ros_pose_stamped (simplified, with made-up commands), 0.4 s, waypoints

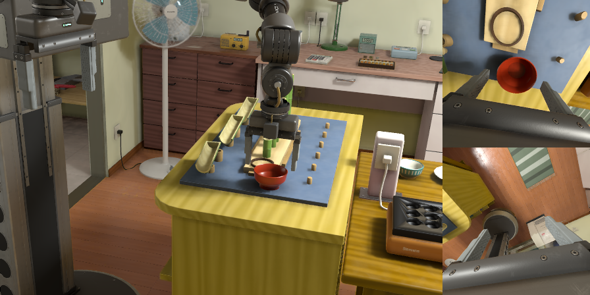R 453 -358 367, 0 0 -100, 0 -100 0, 110. L 555 199 77, 0 0 -100, 96 28 0, 102. Base. Camera 1111 -947 629, -48 79 -38, 85 53 3
right_pose: {position: {x: 0.4534, y: -0.3580, z: 0.3672}, orientation: {x: -1.000, y: 0.000, z: 0.000, w: 0.000}}
right_gripper: {position: 0.1100}
left_pose: {position: {x: 0.5545, y: 0.1986, z: 0.0768}, orientation: {x: -0.599, y: -0.801, z: 0.000, w: 0.002}}
left_gripper: {position: 0.1023}
base: {forward: 0.0000, left: 0.0000, turn_left: 0.000}

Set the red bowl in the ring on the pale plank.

right_pose: {position: {x: 0.4535, y: -0.3575, z: 0.3673}, orientation: {x: -1.000, y: 0.000, z: 0.000, w: 0.000}}
left_pose: {position: {x: 0.5544, y: 0.1989, z: 0.0496}, orientation: {x: -0.599, y: -0.801, z: 0.000, w: 0.002}}
